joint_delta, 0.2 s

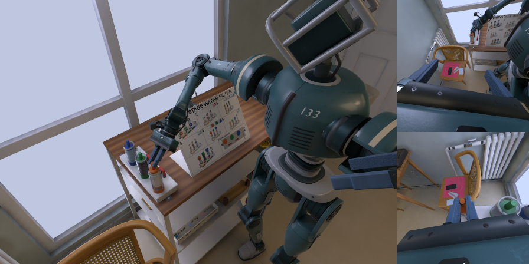R joints 29 81 -54 122 -142 28 42, 468 -302 199, 72 29 -64, 36 -93 -1, 14. L joints 90 101 -36 130 -36 77 -40, 261 248 564, 42 -68 -60, -90 -22 -38, 110. Torso joints 498. Base. Camera 602 356 882, -36 -68 -64, -87 50 -4

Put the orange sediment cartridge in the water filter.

R479483497483462489517492 L500501500500500500499500 B500500500
